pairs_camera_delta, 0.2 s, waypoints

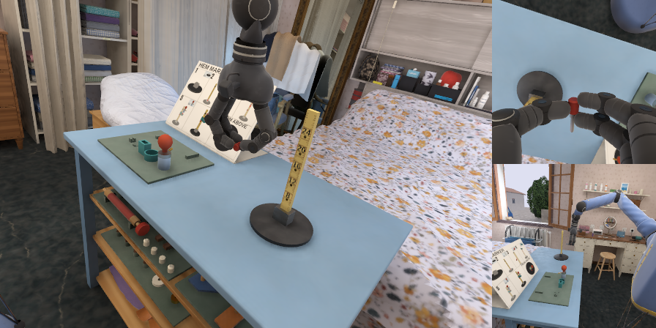R -17 -37 596, -12 85 52, -85 -35 38, 6, tips 0 -16 158, 15 14 160, -15 11 160. Base. Camera 422, 18 -89 -43

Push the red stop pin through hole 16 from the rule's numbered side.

position x=+72 y=+43 z=-22 rotation rx=-1.4 ry=+7.1 rz=+3.5 grip=-6 thumb thumb_x=+0 thumb_y=+3 thumb_z=-2 index index_x=+0 index_y=-5 index_z=-3 middle middle_x=+0 middle_y=-2 middle_z=-1 | base forward=+0 left=+0 turn_left=+0.0
